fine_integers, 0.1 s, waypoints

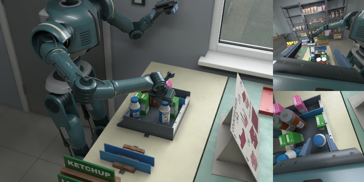R 523 -79 160, 4 50 -87, 100 -8 0, 47. L 389 249 434, 6 -100 -7, -93 -3 -36, 110. Base. Camera 881 -1291 1152, -31 74 -59, 93 37 -1
52332,-7925,16019,-20140,-18515,-5378,4655,38882,24923,43351,11097,-15177,14791,11000,0,0,0

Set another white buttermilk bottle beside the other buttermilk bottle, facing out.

52350,-7952,16141,-20144,-18519,-5390,4655,38886,24926,43292,11095,-15176,14792,11000,-25,14,0
